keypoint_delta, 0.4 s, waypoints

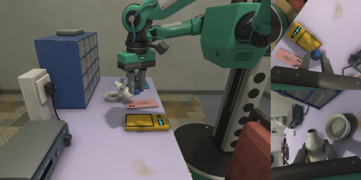R -55 305 678, -48 52 -71, -15 75 65, 45. L 8 207 469, 1 100 0, -83 0 -56, 27. Camera 375, 1 41 91, 100 -3 0

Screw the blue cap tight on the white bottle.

R499500500498508507501493494 L500500500507500505492500495
